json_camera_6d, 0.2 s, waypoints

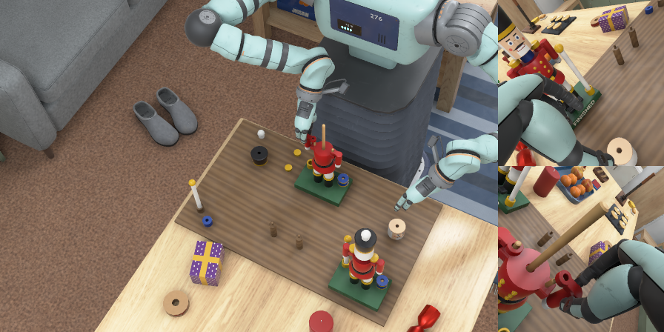R 148 -76 1819, 10 51 85, -45 79 -42, 5, tips 14 26 105, 14 51 106, 6 38 52. L 396 85 1750, -8 34 94, 76 -59 27, 40, tips 13 -3 105, 13 -75 106, 6 -37 63. Base. Camera 1755, -9 -51 -85
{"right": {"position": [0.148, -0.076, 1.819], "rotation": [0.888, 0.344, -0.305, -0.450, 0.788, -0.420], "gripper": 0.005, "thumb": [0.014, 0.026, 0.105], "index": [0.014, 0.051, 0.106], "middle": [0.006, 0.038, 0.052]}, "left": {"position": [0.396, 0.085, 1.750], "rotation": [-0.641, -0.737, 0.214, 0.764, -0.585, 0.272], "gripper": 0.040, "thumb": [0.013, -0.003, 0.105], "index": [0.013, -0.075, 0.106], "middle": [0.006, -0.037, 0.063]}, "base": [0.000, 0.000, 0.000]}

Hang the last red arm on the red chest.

{"right": {"position": [0.152, -0.071, 1.824], "rotation": [0.894, 0.346, -0.286, -0.443, 0.783, -0.437], "gripper": 0.000, "thumb": [0.015, 0.037, 0.102], "index": [0.015, 0.039, 0.102], "middle": [0.006, 0.038, 0.052]}, "left": {"position": [0.396, 0.085, 1.750], "rotation": [-0.640, -0.737, 0.217, 0.765, -0.584, 0.272], "gripper": 0.040, "thumb": [0.013, -0.002, 0.105], "index": [0.013, -0.075, 0.106], "middle": [0.006, -0.037, 0.062]}, "base": [0.001, 0.000, 0.000]}
